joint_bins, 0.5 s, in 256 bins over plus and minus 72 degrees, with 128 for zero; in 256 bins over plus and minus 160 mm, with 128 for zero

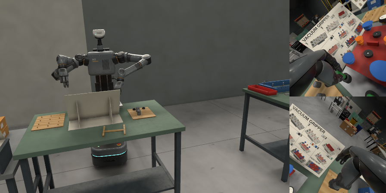R joints 42 50 -19 104 50 -86 27, 652 -253 302, 1 0 -100, 99 17 1, 61, tips 17 8 124, 27 85 125, 6 85 125, -13 40 67. L joints 57 76 -78 126 38 -48 64, 545 149 141, 1 0 -100, -94 34 -1, 6, tips 17 -34 124, 24 -56 124, 6 -57 125, -14 -43 56. Torso joints 705. Base. Camera 2417 166 692, -95 12 -29, 13 99 -4

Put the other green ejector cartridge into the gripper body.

128 128 128 128 128 128 128 161 128 128 128 128 128 128 128 128 128 128 128 128 127 127 128 127 127 129 128 0 128 128 128 128 128 128 128 128 128 128 128 128 128 128 128 128
